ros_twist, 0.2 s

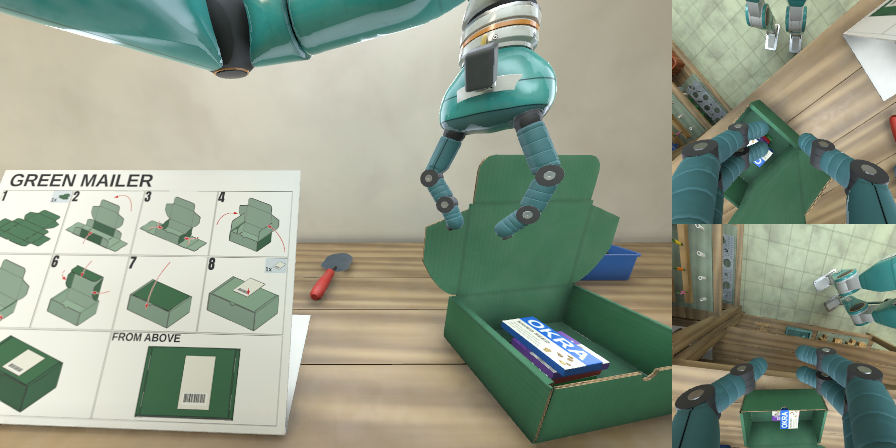R 404 -221 208, 1 11 -99, -86 51 5, 28, tips 0 -25 145, 12 20 146, -12 20 146. L 439 129 222, -8 -8 -99, -8 99 -8, 29, tips 0 23 145, 12 -23 147, -12 -23 147. Base. Head 46 16. Camera 173 67 280, 67 69 -27, 72 -70 0

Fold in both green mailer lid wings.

right_twist: {linear: {x: 0.037, y: 0.029, z: 0.019}, angular: {x: 0.00, y: -0.01, z: 0.57}}
right_gripper: {position: 0.011}
right_thumb: {thumb_x: 0.000, thumb_y: 0.066, thumb_z: -0.030}
right_index: {index_x: 0.000, index_y: -0.058, index_z: -0.020}
right_middle: {middle_x: 0.000, middle_y: -0.060, middle_z: -0.020}
left_twist: {linear: {x: -0.002, y: 0.000, z: -0.001}, angular: {x: -0.15, y: -0.17, z: -1.72}}
left_gripper: {position: 0.017}
left_thumb: {thumb_x: 0.000, thumb_y: 0.017, thumb_z: 0.010}
left_index: {index_x: 0.000, index_y: -0.004, index_z: 0.007}
left_middle: {middle_x: 0.000, middle_y: -0.009, middle_z: 0.007}
cmd_vel: {linear: {x: 0.000, y: 0.000}, angular: {z: 0.00}}
head: {pan: 0.00, tilt: 0.00}
